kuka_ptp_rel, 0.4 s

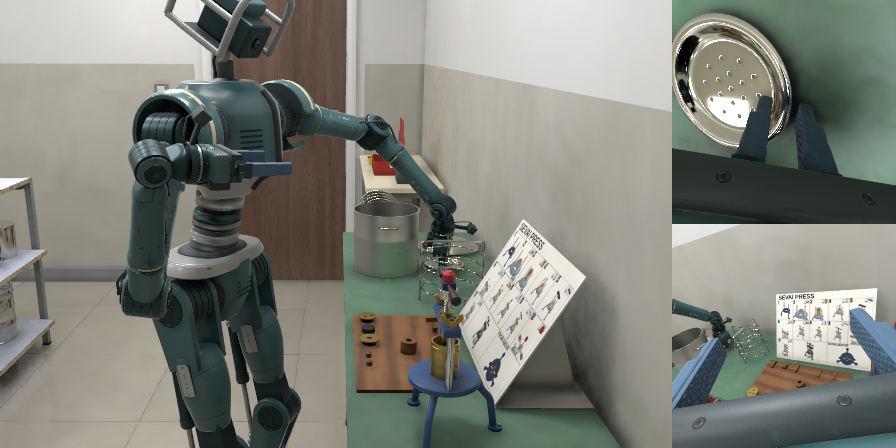R joints 2 22 57 139 -68 93 -21, 301 -279 460, 60 79 -7, 80 -61 -3, 110. L joints 67 65 -116 63 -100 48 21, 380 607 10, -5 31 -95, 16 -94 -31, 22. Torso joints 499. Base. Camera 888 -1287 655, -40 88 -26, 91 42 0

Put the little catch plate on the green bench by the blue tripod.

R: PTP_REL {A1 0.04, A2 0.04, A3 -0.16, A4 0.10, A5 -0.13, A6 -0.09, A7 0.10}
L: PTP_REL {A1 -0.58, A2 -0.36, A3 0.08, A4 -1.00, A5 0.25, A6 -0.68, A7 -0.36}
L: GRIP(15.5)
